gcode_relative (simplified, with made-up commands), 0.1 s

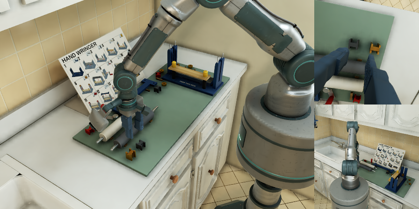R 577 165 113, 0 0 -100, 45 89 0, 37. Base. Camera 290 936 852, 18 -78 -60, -98 -22 -2

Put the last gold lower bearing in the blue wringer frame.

G91 G1 X0.1 Y11.3 Z-6.2 A-0.1 B0.0 C1.7 S37.1
